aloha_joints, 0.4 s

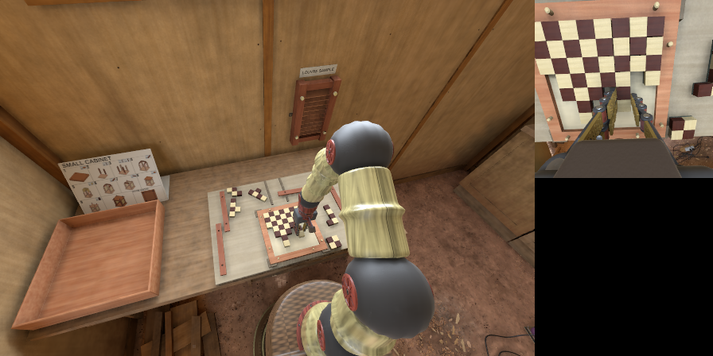R joints 8 12 46 106 0 16 -12, 444 -59 52, 0 0 -100, 8 -100 0, 26. Torso joints 303. Base. Camera 53 177 970, 62 -11 -77, -18 -98 0
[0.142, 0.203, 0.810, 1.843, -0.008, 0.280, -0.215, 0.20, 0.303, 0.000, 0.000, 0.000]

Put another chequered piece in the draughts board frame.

[0.142, 0.210, 0.811, 1.837, -0.009, 0.280, -0.214, 0.28, 0.303, 0.000, 0.000, 0.000]
